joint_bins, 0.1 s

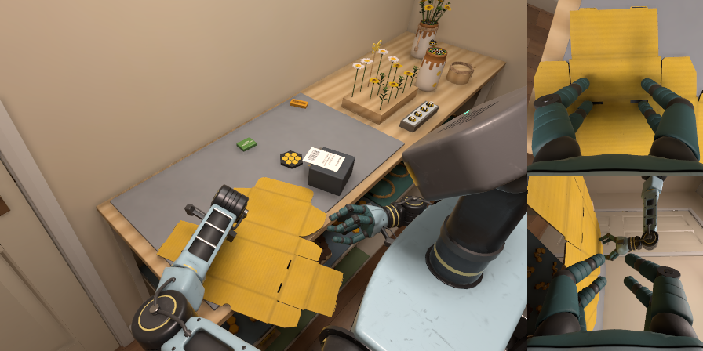R joints -47 31 17 119 -47 58 74, 325 -200 95, 51 86 0, 0 0 100, 25, tips 19 -21 131, 19 20 131, -19 20 131, -19 -21 131. L joints 68 15 -84 80 -132 84 -3, 556 42 33, 34 12 -93, 35 -94 1, 68, tips 19 42 131, 19 -42 131, -19 -42 131, -19 43 131. Torso joints 678. Base. Camera 40 360 846, 51 -52 -69, -72 -70 0

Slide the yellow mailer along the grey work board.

128 128 128 128 128 128 128 59 128 128 128 128 128 128 128 128 128 128 128 128 127 128 129 128 127 128 128 156 128 128 128 128 128 128 128 128 128 128 128 128 128 128 128 128
